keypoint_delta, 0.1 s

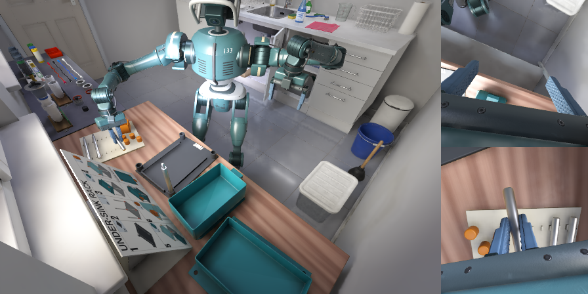R -471 650 687, 4 97 -23, -70 -13 -70, 16. L 258 458 708, 0 100 1, 81 0 -58, 110. Base. Camera 742, 0 71 70, 100 0 0

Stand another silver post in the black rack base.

R546490465460502507485505527 L500500500 B500500500
